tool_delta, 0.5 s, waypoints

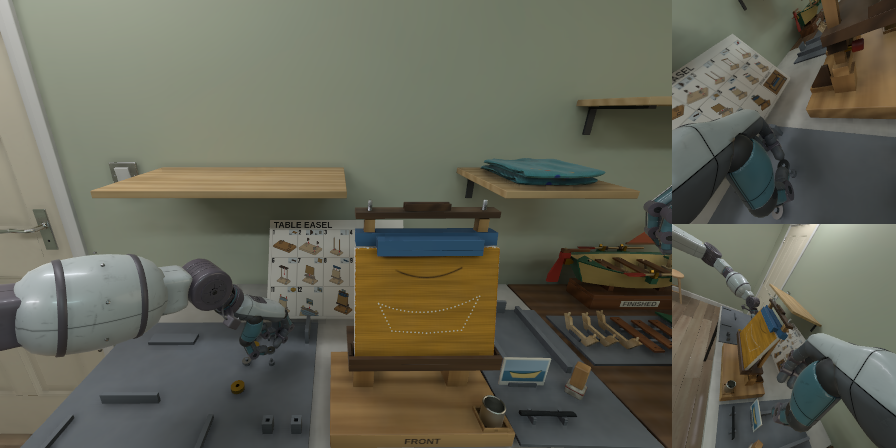R 511 184 404, -17 98 11, -81 -21 55, 34, tips 21 31 153, 33 85 154, 9 86 154. L -160 538 592, 0 100 0, -70 0 -71, 4, tips 24 -42 133, 26 -77 135, 9 -55 83. Base. Head 0 20. Camera 1390, 0 34 94, 100 0 0

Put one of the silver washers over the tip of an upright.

R500499500500500500499t500500500i500499500 L576512422502501505496t501497499i501503499m500500499 E499500
